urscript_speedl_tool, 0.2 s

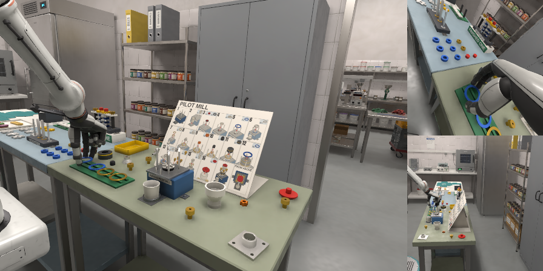R -454 331 868, -4 100 1, -3 -1 100, 54, tips 22 29 176, 34 104 178, 9 104 178, -14 58 83, -31 58 75. Base. Camera 371, 1 25 97, 100 -5 0

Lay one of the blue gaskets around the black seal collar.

speedl(in_tool([-0.023, -0.010, -0.143, 0.01, 0.00, -0.35]), a=5)
rq_move(183)
set_thumb([0.000, 0.007, -0.002])
set_index([0.000, 0.000, 0.000])
set_middle([0.000, 0.000, 0.000])
set_ring([0.000, 0.000, 0.000])
set_little([-0.002, 0.003, -0.008])
set_base([0.000, 0.000, 0.00])
